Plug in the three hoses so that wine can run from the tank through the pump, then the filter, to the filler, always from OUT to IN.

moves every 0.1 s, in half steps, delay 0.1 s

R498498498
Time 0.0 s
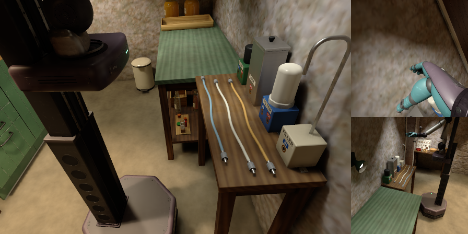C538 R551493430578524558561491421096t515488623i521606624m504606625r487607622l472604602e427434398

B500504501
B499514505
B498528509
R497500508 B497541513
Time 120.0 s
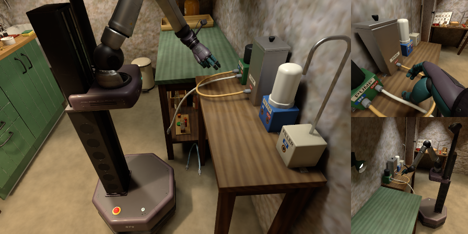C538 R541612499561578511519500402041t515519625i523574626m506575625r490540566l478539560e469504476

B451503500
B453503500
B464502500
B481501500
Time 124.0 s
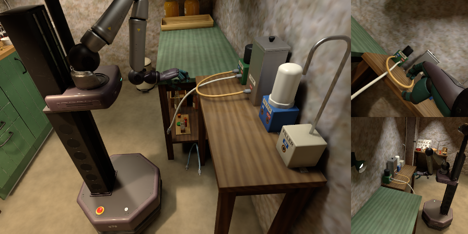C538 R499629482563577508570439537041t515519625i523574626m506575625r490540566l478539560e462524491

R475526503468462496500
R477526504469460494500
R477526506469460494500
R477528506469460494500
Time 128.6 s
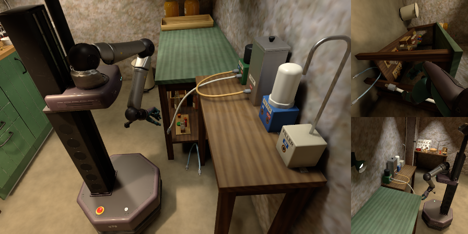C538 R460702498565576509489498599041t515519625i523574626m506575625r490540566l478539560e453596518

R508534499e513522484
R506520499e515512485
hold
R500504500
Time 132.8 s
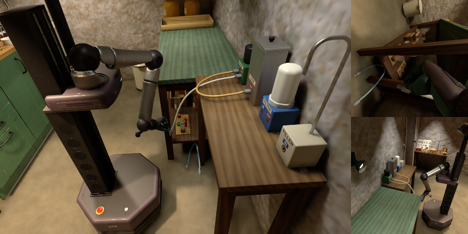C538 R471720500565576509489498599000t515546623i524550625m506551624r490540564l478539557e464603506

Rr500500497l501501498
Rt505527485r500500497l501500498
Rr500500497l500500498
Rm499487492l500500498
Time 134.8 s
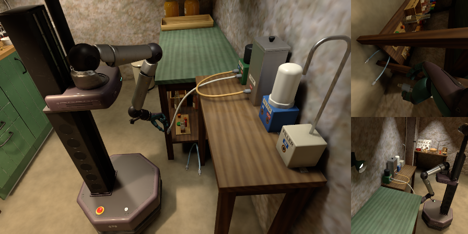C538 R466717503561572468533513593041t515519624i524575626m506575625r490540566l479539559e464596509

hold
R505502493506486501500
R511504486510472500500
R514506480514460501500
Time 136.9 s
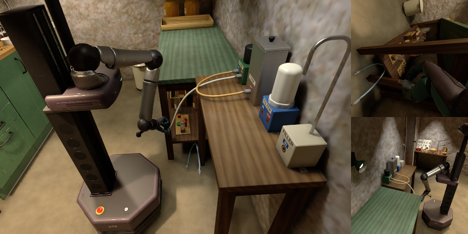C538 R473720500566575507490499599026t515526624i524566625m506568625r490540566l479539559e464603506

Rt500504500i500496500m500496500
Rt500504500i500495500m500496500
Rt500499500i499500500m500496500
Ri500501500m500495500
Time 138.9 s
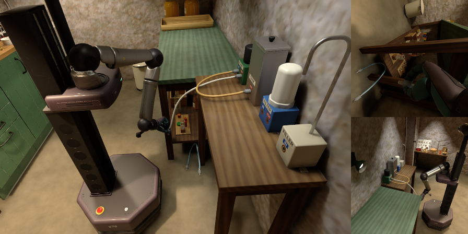C538 R474715493564576508484503599015t515532624i524560625m508562625r490542557l478542551e465600507

R515432419468468508500
R516430415466466508500
R516428415464466508500
R516428415464466508500
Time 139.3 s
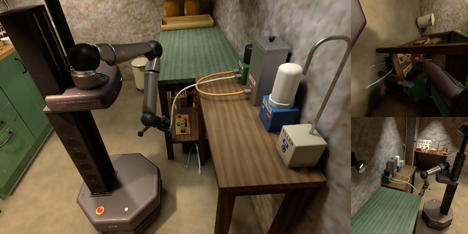C538 R476705481560580505466520592015t516532624i524560625m508562625r490542556l478542551e464591511

R516430415464466510500
R518430416464466510500
R517430418464466510500
R519428418464464510500e475480524
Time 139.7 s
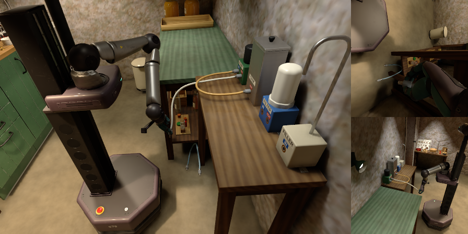C538 R478694467555583500449535579015t515532624i524560625m508562625r490542556l478542551e462584514

R519428418464464510500
R521428419464464510500
R523428419464466508500
R523428419464466508500t507531486r500501499
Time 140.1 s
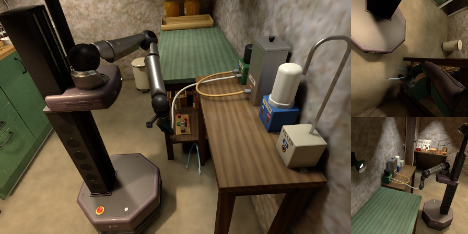C538 R481683454552585494433545559015t514532624i524560625m508563625r490542556l478542551e458582518

R525430421464466508500
R525430421464464510500e484514509
R527430422464464510500e484520509
R527428422464464510500e486522508
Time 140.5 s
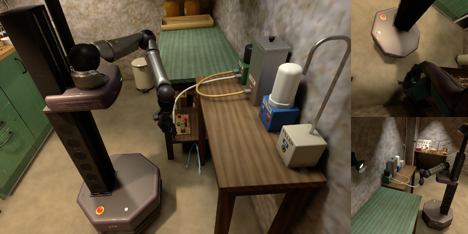C538 R485672441550586487421551535015t515532624i524560625m508563625r490543556l478542551e456583519

R526428424464466508500e489524504
R528430424464466508500
R528430424466466508500
R530428424466464508500
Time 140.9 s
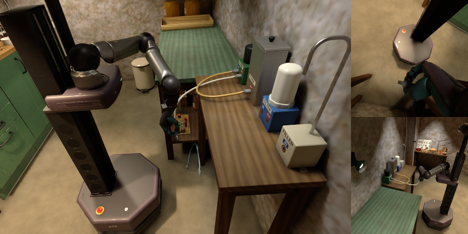C538 R490661429549585480415551509015t516532624i524560625m508563625r490543556l478542551e455587519

R530428424468462508500
R534426427472458507500
R539426430477456506500e520516481
R545426435479456506500e524510478
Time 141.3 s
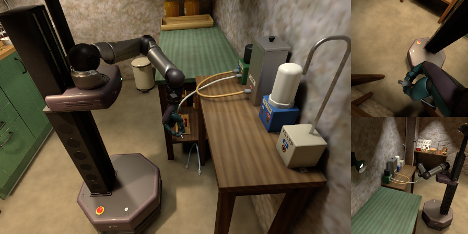C538 R496650418550583477414547482015t517531624i524560625m508562625r490543556l478542551e457589517

R550426440479454506500e524506478
R557426447481454505500e526496478
R563426455481454505500e527492476
R570428464481454505500e522494482
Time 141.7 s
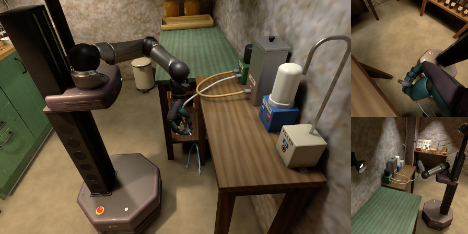C538 R504638409553583481420541456015t519531624i524561625m508561625r490543556l478542551e461589514

R577430472480452507500e522494480
R581432482480452507500
R585436491480452507500
R589442500481452505500
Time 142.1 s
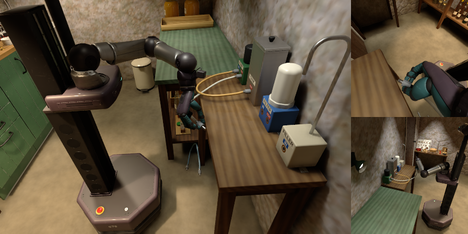C538 R517627406554583486433532433014t520531624i524561625m507560625r490543556l478542551e465588511

R592450507481454505500t500532486m498487493
R595460516481454505500e508502491
R595472524483454505500e505508493
R595488534483452505500
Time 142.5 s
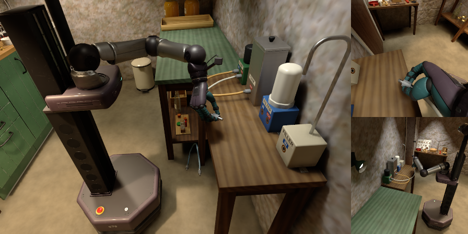C538 R532621408554584491451522416014t519531624i524561625m506560625r490543556l478542551e466588510

R592504543482452507500
R584520552480452507500
R579534557481452505500t499532486m499488494
R575544557481452505500
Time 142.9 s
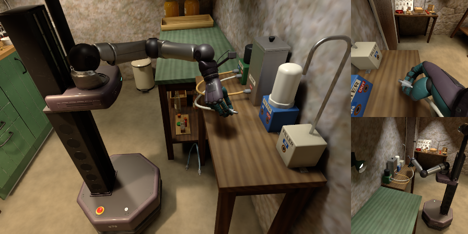C538 R547623416552585496474511404014t519531624i524561625m506560625r490543556l478542551e465591510

R576548553483454505500
R577546545485460505500
R574542538487466504500e505532483
R552530524491478502500
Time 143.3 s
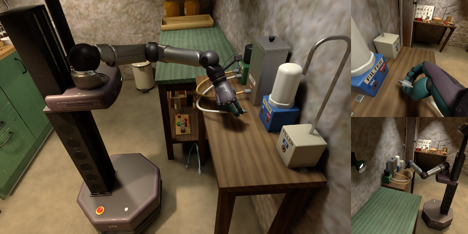C538 R559630424550586500497502400014t518531624i524561625m506560625r490543556l478542551e464596509

Rt499532486
R509504504
hold
R500498500500498500500
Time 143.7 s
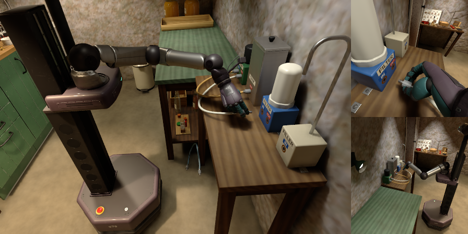C538 R563633426550587501502500400014t517531624i524561625m506560625r490543556l478542551e464598508

hold
hold
R498498498t498532486i497483493
R502500498
R518508499
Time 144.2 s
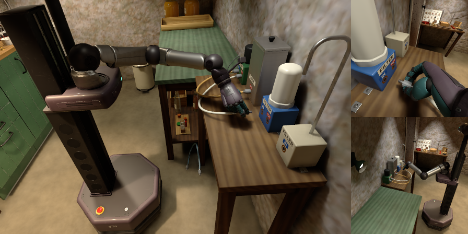C538 R563633426550587501502500400015t516531624i523561625m506561625r490543556l478542551e465598508

R534514502
R538516503
R532512502
R520506500
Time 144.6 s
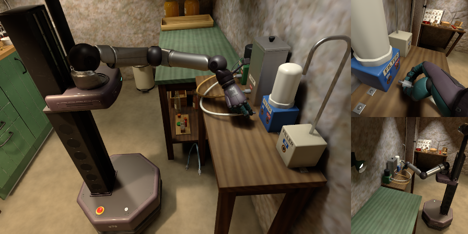C538 R569635427550587501502500400015t516531624i523560625m506561625r490543556l478542551e467599505

R511502498
hold
hold
hold
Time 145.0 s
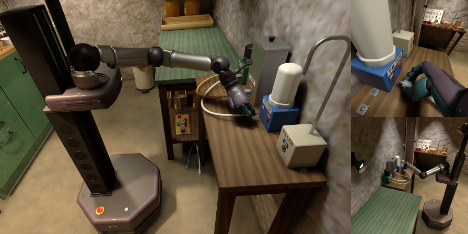C538 R570636427550587501502500400015t516531624i523560625m506561625r490543556l478542551e468599504

hold
hold
hold
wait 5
R509496504501498504500
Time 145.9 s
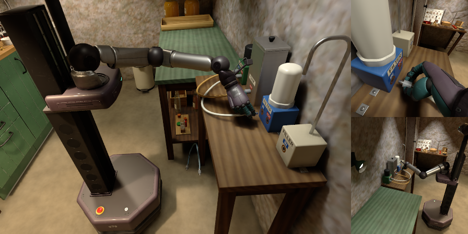C538 R570636427550587501502500400015t515531624i523560625m506561625r490543556l478542551e468599504

R519492506501496508500
R526490505
R522492502
R520496502
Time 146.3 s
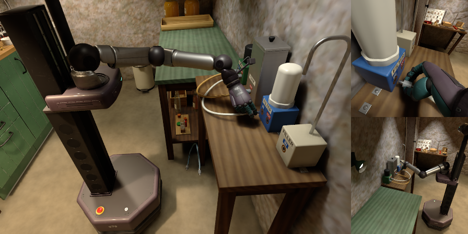C538 R573635428547588502503500400015t515531624i523560625m506561625r490543556l478542551e470597501

R516498499
R513498498
hold
Rt500531487m500486493
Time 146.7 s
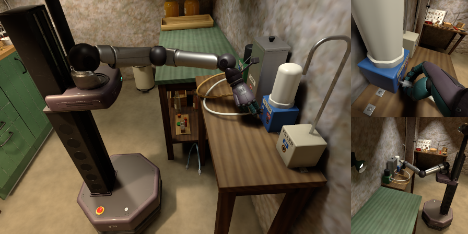C538 R576635428547588502503500400015t515531624i523560625m506562625r490543556l478542551e472596500

hold
hold
R506498501500502500500t502539481i497479491m499482490
R512498502500504500500t503541479i496478490m498481489
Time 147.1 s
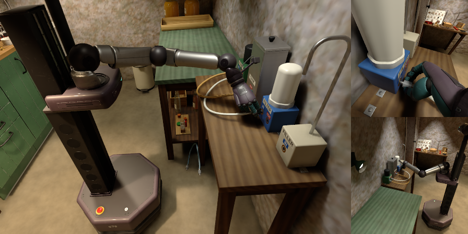C538 R576635428547588502503500400015t515531624i524560625m507561625r490543556l478542551e472596500

R516498503500506500500t503541478m498480489
R518498503500506500500
R513502498i503475489
hold
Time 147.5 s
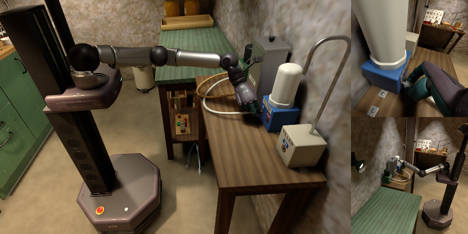C538 R578634428547588500500500400014t511531624i516560625m501561624r490543556l478542551e473596498

hold
Ri500477489
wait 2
R502500500t503523492i500488496m503490495
R500500498t500501500i500500501m500499500
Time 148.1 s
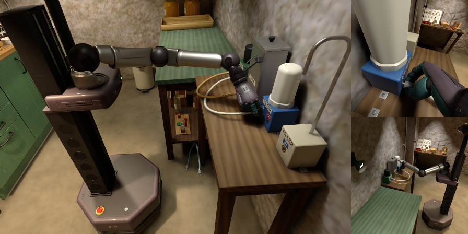C538 R578634428547588499499500400014t511531624i520559625m502561625r490543556l478542551e474596497

Rt500498500i500502500m499502500
R498500500t500496500i499504500m499504500
R492502499501498492500t501494500i500506500m500506500r500499502l500499501
R484504497501496484500t503495500i502507500m503506500r500496503l500498504
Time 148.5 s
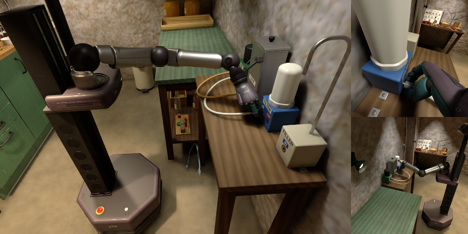C538 R579634428547588500499500400021t511528624i520563625m501564625r490543556l478542551e473596498

R480506496502494478500t503498500i503504500m503502500r500499505l500499503
R478506496500492476500t503501500m503500500r500499503l501499506
R478506496500492476500m502499500r500501505
R480506496500492476500m502500500l501499504e469530523
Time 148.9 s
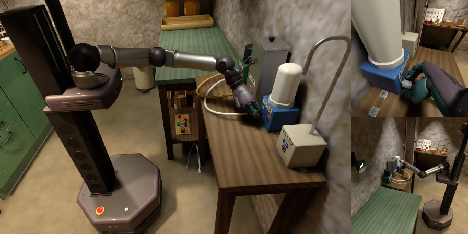C538 R576635428556583502503500400028t514525624i523568625m505568625r490541561l478540557e468599503

R484504497499494482500i501500500r500501503e477524516
Rr500500502
hold
R496500497500500498500
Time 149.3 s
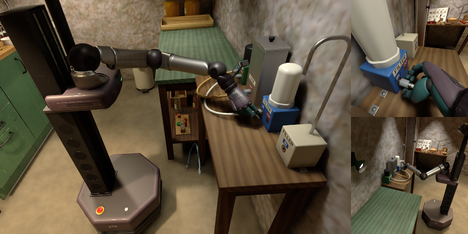C538 R575636428564577504506500400028t515525624i524568625m506568625r490541565l479539559e465602505

Rr500499501
hold
Rt500505500i500495500m500496500
hold
